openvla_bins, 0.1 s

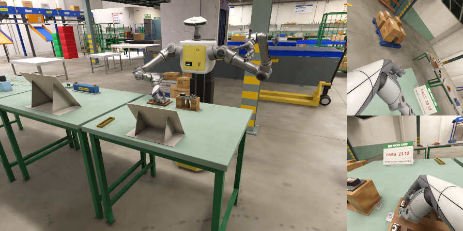R -71 -106 1572, 60 80 1, -46 35 -81, 10, tips 16 32 134, 17 70 135, 7 48 78, -11 43 70. L 431 -410 1347, -88 38 -30, -48 -68 55, 104, tips 9 10 133, 25 -112 135, 6 -113 135, -11 -113 131. Base. Camera 540, -2 -92 -39

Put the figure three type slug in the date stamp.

128 128 128 128 128 128 0 128 127 129 128 129 129 128 128 127 128 128 127 128 128 128 128 128 128 255 128 128 128 128 128 128 128 128 128 128 128 128 128 128 128
